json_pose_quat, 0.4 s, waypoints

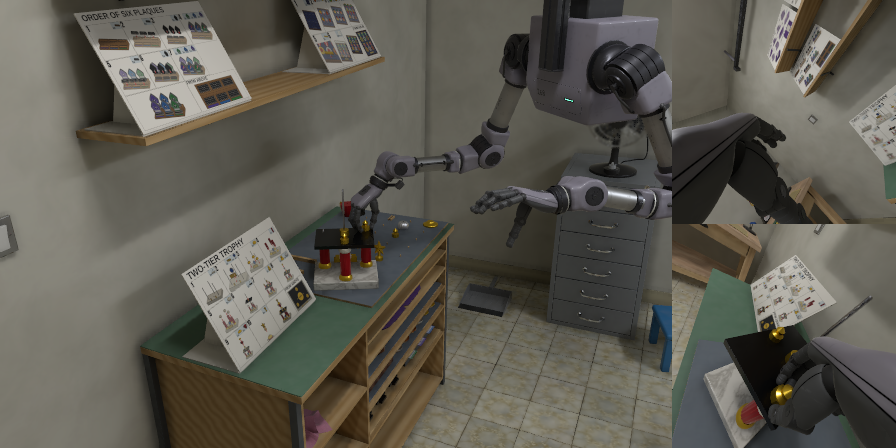R 496 -376 180, -1 -1 -100, 99 14 -1, 26, tips 15 26 125, 22 67 125, 5 67 125, -11 40 63, -27 37 58. L 420 285 427, 76 4 -65, -65 20 -73, 96, tips 15 12 123, 26 -105 124, 5 -106 125, -16 -106 122, -40 -102 103. Base. Camera 1111 1415 975, -25 -89 -38, -96 29 -4
{"right": {"position": [0.496, -0.376, 0.180], "rotation": [0.000, -0.655, -0.756, 0.008], "gripper": 0.026, "thumb": [0.015, 0.026, 0.125], "index": [0.022, 0.067, 0.125], "middle": [0.005, 0.067, 0.125], "ring": [-0.011, 0.040, 0.063], "little": [-0.027, 0.037, 0.058]}, "left": {"position": [0.420, 0.285, 0.427], "rotation": [0.333, -0.580, 0.700, -0.249], "gripper": 0.096, "thumb": [0.015, 0.012, 0.123], "index": [0.026, -0.105, 0.124], "middle": [0.005, -0.106, 0.125], "ring": [-0.016, -0.106, 0.122], "little": [-0.040, -0.102, 0.103]}, "base": [0.000, 0.000, 0.000]}

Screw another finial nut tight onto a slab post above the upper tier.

{"right": {"rotation": [0.002, -0.605, -0.796, 0.002], "gripper": 0.007, "thumb": [0.016, 0.040, 0.121], "index": [0.022, 0.060, 0.124], "middle": [0.005, 0.059, 0.123], "ring": [-0.012, 0.040, 0.065], "little": [-0.027, 0.037, 0.059]}, "left": {"position": [0.420, 0.286, 0.427], "rotation": [0.334, -0.580, 0.700, -0.248]}}
